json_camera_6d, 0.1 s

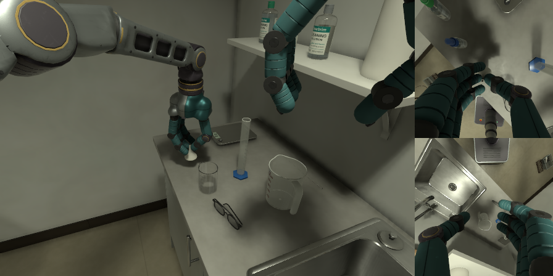R 174 -61 347, -9 82 56, -90 -31 31, 78, tips 0 -54 232, 37 51 234, 0 51 234, -37 51 234. L -65 25 954, -4 80 60, 95 22 -23, 4, tips 0 15 231, 37 -8 233, 0 -17 235, -37 -8 233. Camera 627, 2 -86 -51
{"right": {"position": [0.174, -0.061, 0.347], "rotation": [-0.426, 0.479, -0.767, -0.900, -0.309, 0.307], "gripper": 0.078, "thumb": [0.000, -0.054, 0.232], "index": [0.037, 0.051, 0.234], "middle": [0.000, 0.051, 0.234], "ring": [-0.037, 0.051, 0.234]}, "left": {"position": [-0.065, 0.025, 0.954], "rotation": [0.320, -0.563, 0.762, 0.947, 0.224, -0.232], "gripper": 0.004, "thumb": [0.000, 0.015, 0.231], "index": [0.037, -0.008, 0.233], "middle": [0.000, -0.017, 0.235], "ring": [-0.037, -0.008, 0.233]}}

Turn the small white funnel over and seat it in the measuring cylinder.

{"right": {"position": [0.168, -0.060, 0.374], "rotation": [-0.453, 0.498, -0.740, -0.878, -0.393, 0.273], "gripper": 0.078, "thumb": [0.000, -0.054, 0.231], "index": [0.037, 0.052, 0.234], "middle": [0.000, 0.052, 0.234], "ring": [-0.037, 0.052, 0.234]}, "left": {"position": [-0.063, -0.004, 0.929], "rotation": [0.304, -0.551, 0.777, 0.952, 0.144, -0.271], "gripper": 0.000, "thumb": [0.000, 0.011, 0.230], "index": [0.037, -0.008, 0.233], "middle": [0.000, -0.012, 0.233], "ring": [-0.037, -0.008, 0.233]}}
